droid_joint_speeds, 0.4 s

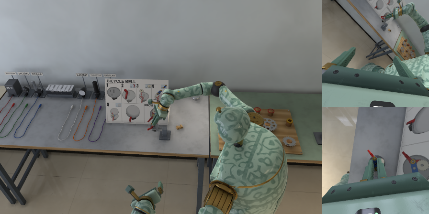R joints 102 42 -98 80 -102 65 -23, 646 -207 118, 35 33 -88, 67 -74 -1, 11. L joints 20 63 37 125 -100 117 -28, 360 324 311, 37 -72 -59, -64 -66 40, 110. Torso joints 289. Base. Camera -72 882 1433, 38 -63 -67, -88 -47 -5

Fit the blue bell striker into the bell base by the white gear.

[0.00, 0.02, 0.00, 0.04, -0.01, -0.01, 0.02, 1.00, 0.00, 0.00, 0.01, 0.00, 0.00, 0.01, 0.00, 0.00, 0.000, 0.000, 0.000, 0.000]
